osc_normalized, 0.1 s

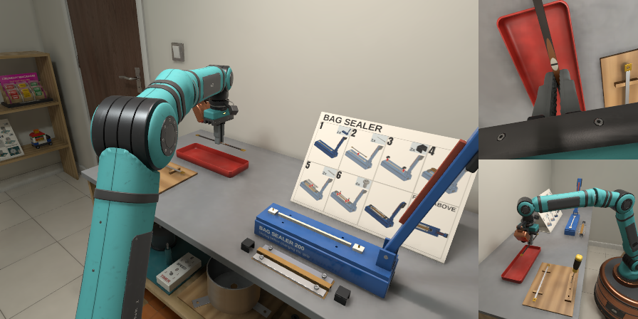R 883 145 121, 0 0 -100, -96 29 0, 7. Base. Camera -42 -281 518, 85 32 -42, 36 -93 2

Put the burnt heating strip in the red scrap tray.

[0.052, 0.065, 0.001, 0.000, 0.000, 0.000, 1.00, 0.000, 0.000, 0.000]
